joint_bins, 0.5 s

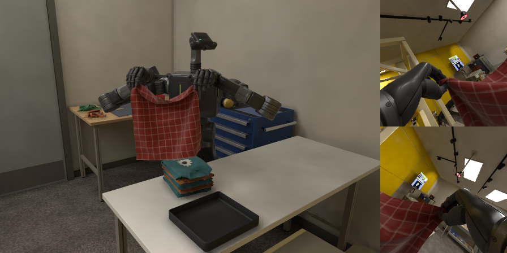R joints 73 37 -49 134 6 -92 59, 496 -137 1291, 83 0 -56, 56 0 83, 0, tips 15 42 124, 21 55 125, 4 49 126, -12 47 122, -28 49 109. L joints 80 42 -57 134 9 -91 66, 497 139 1291, 83 1 -56, -56 0 -83, 0, tips 16 -46 121, 22 -58 126, 5 -54 124, -13 -52 122, -27 -54 109. Torso joints 342. Base. Camera 1628 422 1482, -92 -25 -29, -27 96 2

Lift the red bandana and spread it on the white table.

128 128 128 128 128 128 128 0 128 128 128 128 128 128 128 128 128 128 128 128 128 128 128 128 128 128 128 128 128 128 0 128 128 128 128 128 128 128 128 128 128 128 128 128 128 128 128 117 137 188
